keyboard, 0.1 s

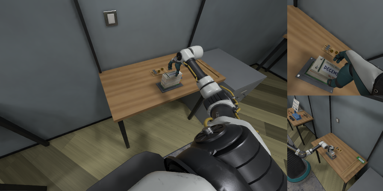R 221 525 667, -1 100 0, -39 0 92, 65, tips 15 7 124, 24 87 125, 7 87 126, -10 40 64, -21 39 58. Base. Head -34 49. Camera 662, 1 77 64, 100 -1 0

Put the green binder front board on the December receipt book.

> a3 r8 s5 e3 ring 0 0 1
